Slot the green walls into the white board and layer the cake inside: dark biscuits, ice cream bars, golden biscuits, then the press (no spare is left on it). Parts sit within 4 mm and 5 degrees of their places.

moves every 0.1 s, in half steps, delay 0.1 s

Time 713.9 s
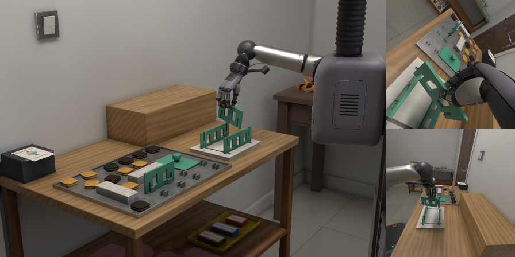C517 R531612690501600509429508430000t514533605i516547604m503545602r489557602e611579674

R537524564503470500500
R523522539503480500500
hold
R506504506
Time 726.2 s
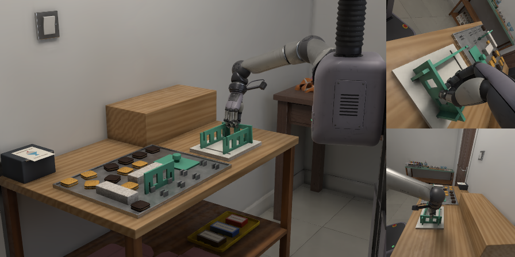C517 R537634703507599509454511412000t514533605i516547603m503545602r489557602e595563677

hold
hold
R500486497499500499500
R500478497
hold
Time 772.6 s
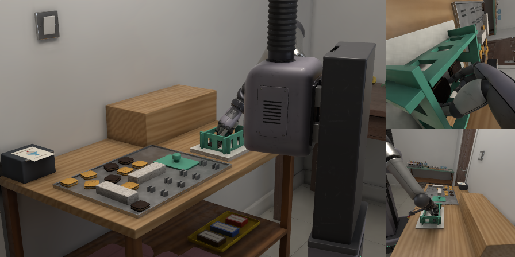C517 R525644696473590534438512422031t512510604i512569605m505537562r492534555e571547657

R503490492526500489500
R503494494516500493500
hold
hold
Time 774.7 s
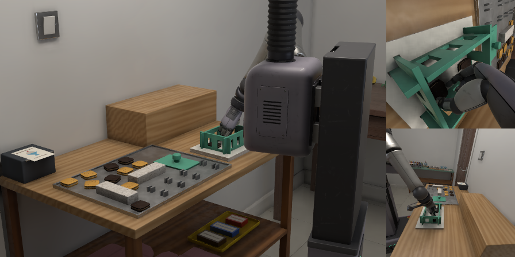C517 R528643699485582555441537428015t513520605i513559605m505537562r492533555e569538654

hold
R496498496
R494492494
R494474494
R494452494
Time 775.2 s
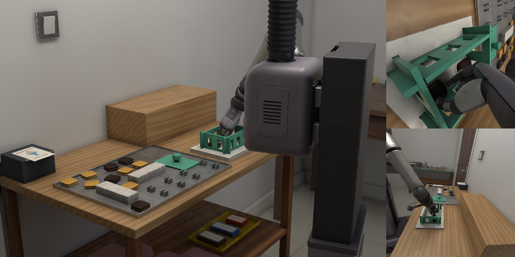C517 R528642698485582555441537428016t513520604i513559605m505537563r492534555e569538654

R486428491
R473414484497500500500
R445416472494500503500
R420432457490502504500e455452474
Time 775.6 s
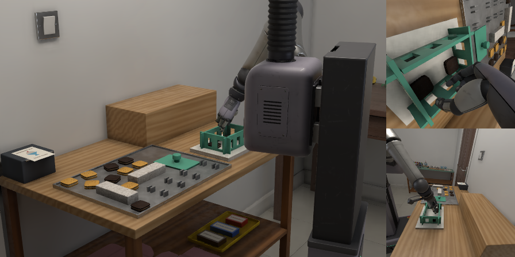C517 R524630696484583554441536428016t513520604i513559605m505537563r492534555e567528649

R398458448487502507500
R385482441486502505500
R377502438484502507500
R376516436486502508500
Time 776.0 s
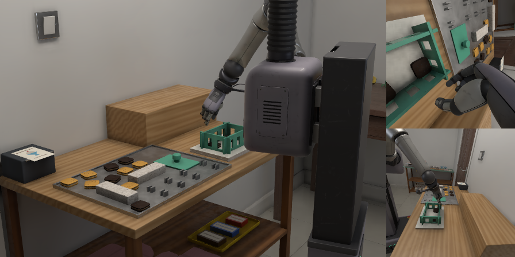C517 R510625689483585549440530426016t513520604i513559605m505537563r492534555e561525647

R374524435486502508500
R374526435484500510500
R374528435484500510500e428536514
R374528435484500510500e425540511
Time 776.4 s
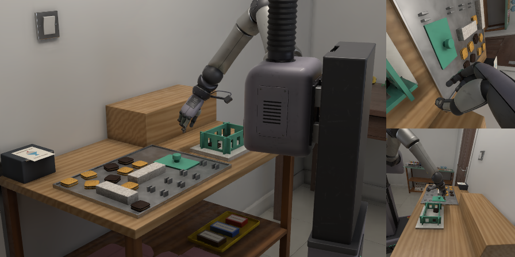C517 R490629679480588542438522425016t513520604i513559605m505537563r492534555e551528649

R374530435486502508500
R373530434486502508500
R374530432484502510500
R373530434484500510500
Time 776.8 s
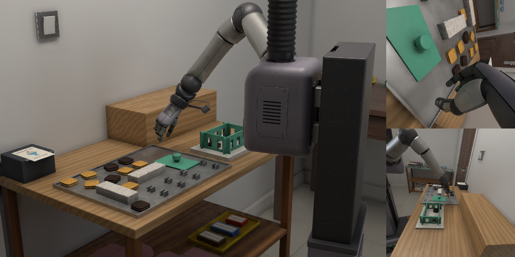C517 R470634669477591535437513424016t513520604i513559605m505537563r492534555e539534650

R374530435484500510500
R378528436486500508500
R395526443487500507500
R416520453490502507500
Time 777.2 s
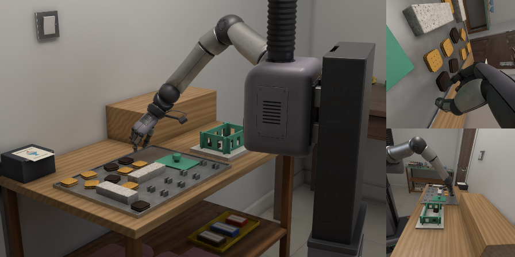C517 R451639659473592527436504423016t513520604i513559605m505537563r492534555e526543649

R447512471
hold
R490500493499500501500
hold
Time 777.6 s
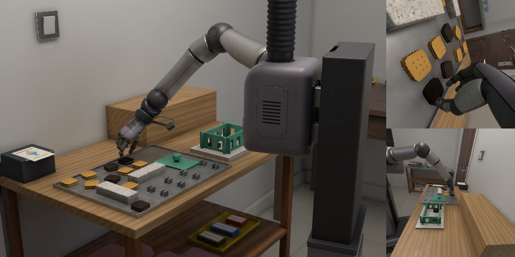C517 R442641654471593524436500424016t513520604i513559605m505537563r492534555e519548647

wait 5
R503498500
hold
hold
hold
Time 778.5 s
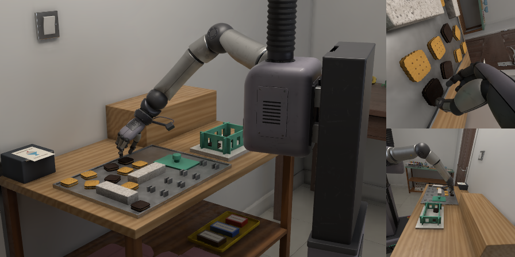C517 R442641654471593524436500423016t513520604i513559605m505537563r492534555e519549647

hold
R500500497t500495500i500504500
R500502497t500488500i500511500
R500506497500498500500t500489500
R500508497
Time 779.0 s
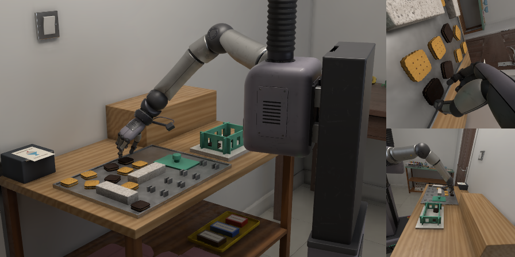C517 R442642654471593524436500423025t512513604i513566605m505537563r492534555e519549647

R501510499
R501512499
R501518499
R500520497
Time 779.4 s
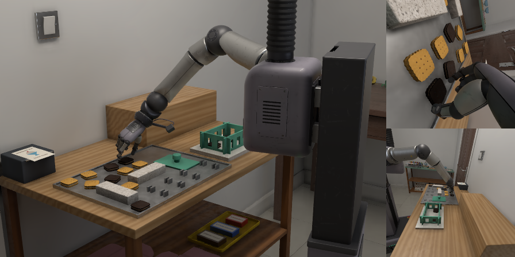C517 R442644654471593524436500423033t512508604i513570605m505537563r492534555e518550647

R500518497
hold
hold
hold
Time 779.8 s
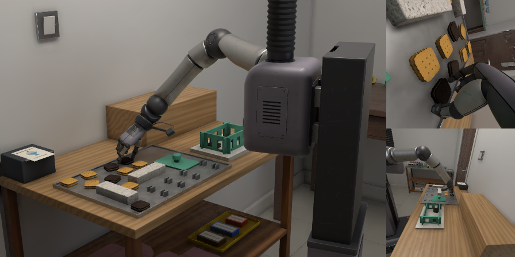C517 R442646654471593524436500423033t512508604i513570605m505537563r492534555e518553647

hold
Rt500505500i500496500
R501500499t500506500i500495500
Rt500506500i500495500e494500497
Rt500505500i500495500
Ri500498500
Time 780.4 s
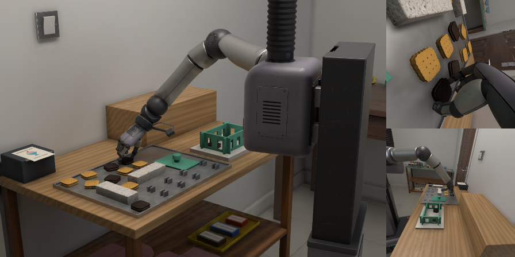C517 R442647654471593523436500423026t513513604i513566605m505537563r492534555e518553647

R501494499i500496500m500500499
R517478506t501507499i501492499m500500498r500500498
R538460514t501511498i501488498m500500497
R569448528i501489498r500500497
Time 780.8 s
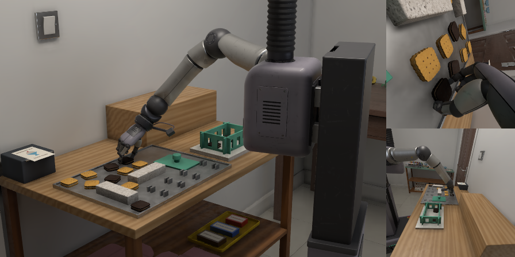C517 R443646654471593524437500423024t513514604i513565605m505537562r492534555e518552647

R595448539t501512498i501488498m500500497
R615452551500498500500r500500498
R626458554m500500497r500500498
R632462557t500512498r500500498e606456518
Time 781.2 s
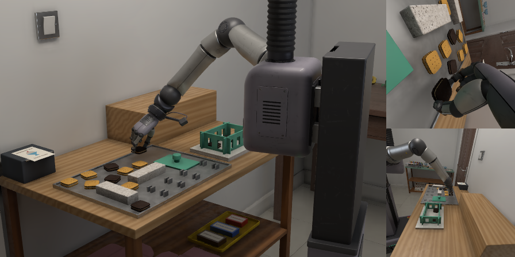C517 R457637661471593524437500423023t513514604i513564605m505537558r492534552e534542653

R636466555e602460511
R639466558m500500497r500500498
R640468560
R640468560
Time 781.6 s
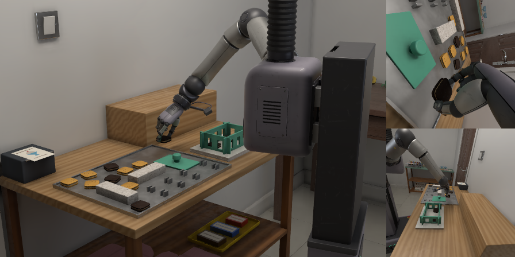C517 R476633670470593524437500422023t512514604i513564605m505537556r492534550e546538654

R640470560m500501498r500501498
R637472560e574478487
R636474558e564482486
R633480558e553490488
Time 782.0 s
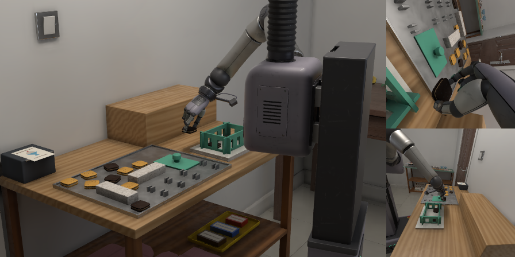C517 R497628680470593523437499422024t512515604i513564605m505538553r492535548e560534653

R625486555r500501499e544496491
R605502546e527506499
R581516536e508514506
R550518521
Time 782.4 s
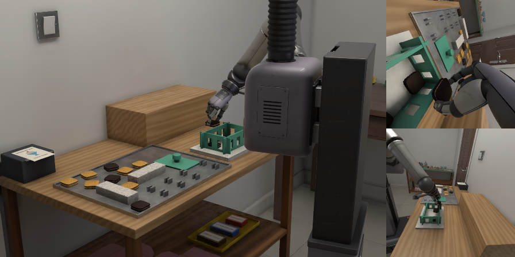C517 R517626689470593523437499422024t512515604i513564605m505538553r492536547e568533652

R527512510
hold
R503500500
hold
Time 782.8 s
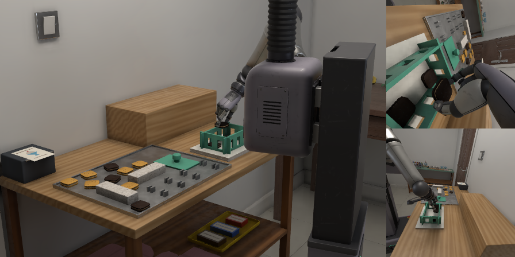C517 R523628691471593523437499422024t512515604i513564605m505538553r492536547e568535653

hold
hold
hold
R497498497
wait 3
R499512501500500503500
R499528501501498504500
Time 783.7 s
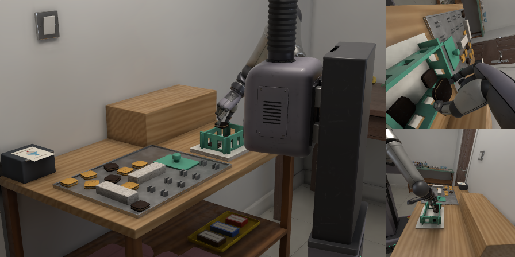C517 R523628691471593523437500422024t512515604i513564605m505538553r492536547e568535653

R500550503
R499562501500500503500
R499562501
R497552500
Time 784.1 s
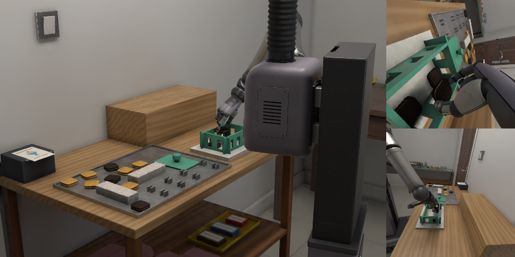C517 R523635692469592523438499422024t512515604i513564605m505538553r492536547e569540655

R497532500
R499516499
hold
hold
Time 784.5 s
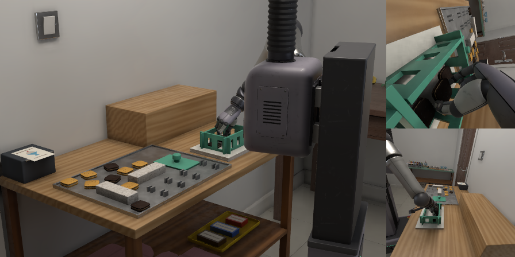C517 R522641692469592523437498422024t512515604i513564605m505538553r492536547e570546657

Rt502512498
hold
Rt501509499i500491499
R499500499t500503500i500497500
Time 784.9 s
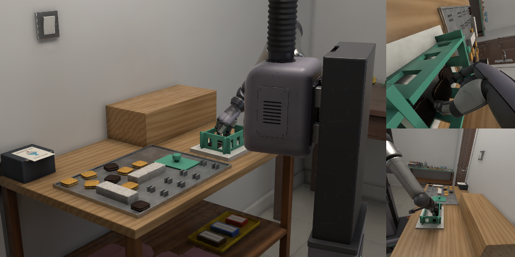C517 R522641692469592523437498422024t513514604i513564605m505538553r492536547e570546657

Rt499499500i500501500
Rt499498500i500502500
R500496497t499497500i500503500
R500478497t500497500i501503500
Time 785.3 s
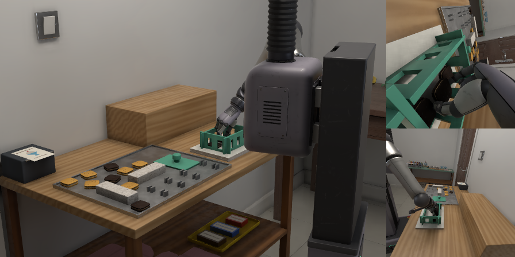C517 R522642692469592523437498422027t512513604i512566605m505538553r492536547e570546657

R497452497t500497500
R485424490499500499500i500502500m500499504r500499504
R464408479497504497500m500498506r500499505
R434416463496506493500m500499507r500500506e461426471
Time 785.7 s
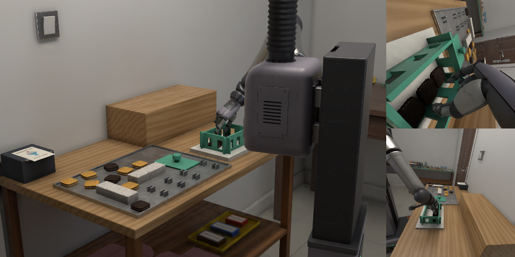C517 R521634692469592523437498422031t512510604i513569605m505537555r492535548e569542656

R409434448493510490500m500500505r500499505e447436473
R388464438492512489500m500501504r500499504e434454480
R376486431489514488500e425474488
R369506426489514488500e418490495
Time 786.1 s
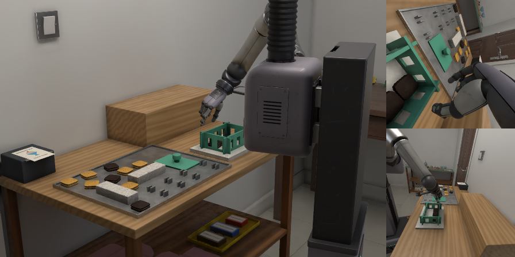C517 R505625683476595521432499426031t512509604i513569605m505537562r492534555e559530651

R364518425489514488500e411502497
R364526425489514488500e404510495
R366528423487514490500e397518491
R366530423487516490500
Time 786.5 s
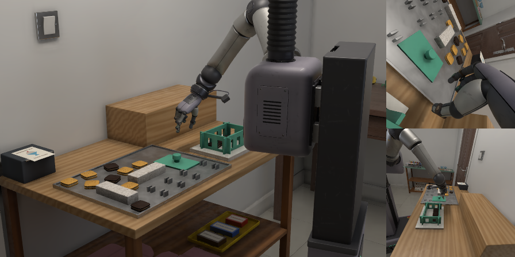C517 R487628673483597518427500431031t512509604i513569605m505537562r492534555e549530650

R364530425487516490500
R364530425487516490500
R364530425487514490500
R366532423486514491500
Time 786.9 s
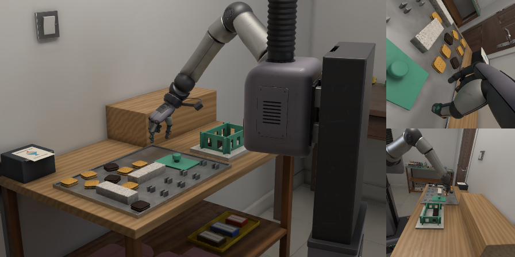C517 R467633661491599512422500438031t512509604i513569605m505537562r492534555e531533647

R366532423487516493500
R366532423487516493500e391556438
R370530425487516493500
R385524432487512493500
